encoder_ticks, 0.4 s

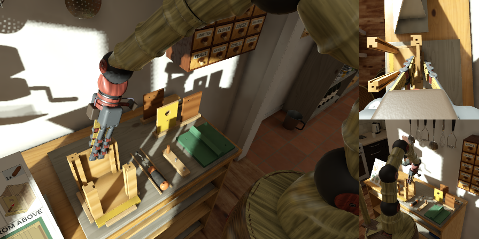R joints -10 11 45 79 31 41 -89, 616 202 166, 7 35 -93, 97 -23 -2, 24. Torso joints 269. Base. Camera 169 435 739, 41 -62 -67, -78 -62 10
1931,2170,2560,2951,2398,2514,1033,24,269,0,0,2048

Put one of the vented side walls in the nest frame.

1932,2160,2553,2956,2392,2525,1041,24,269,0,0,2048
